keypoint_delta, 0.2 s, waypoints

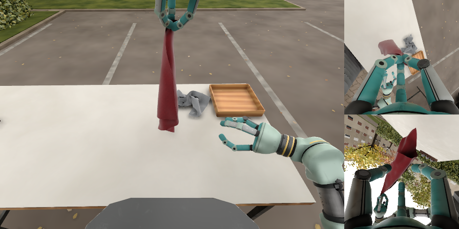R 175 402 342, -84 14 52, -53 0 -85, 51, tips 0 -34 147, 29 17 147, -29 17 147. L -1 114 419, -15 89 43, -14 -45 88, 0, tips 0 9 148, 4 -2 145, -5 -6 148. Base. Head 0 45. Camera 1397, 0 71 71, 100 0 0

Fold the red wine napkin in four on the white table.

R504501501496498500495498490t500500500i500500500m499500500 L488495503522506497520512473t500482490i483509488m521514485 B500500500 E500500
